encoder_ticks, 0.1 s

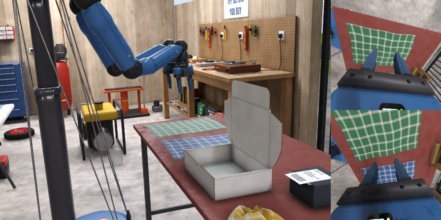R joints -25 26 84 -2 -105 114, 557 1 222, 10 0 -100, 100 1 10, 47. L joints -5 18 96 -1 -109 -85, 556 177 223, 10 0 -99, 99 1 10, 47. Torso joints 795. Base. Camera -41 -1682 527, 27 94 -22, 96 -29 -5
1759,2346,3003,2020,853,3346,47,1991,2258,3141,2040,811,1085,47,795,0,0,2048

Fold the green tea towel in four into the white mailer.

1759,2350,3011,2020,841,3346,47,1990,2261,3151,2040,799,1085,47,770,0,0,2048
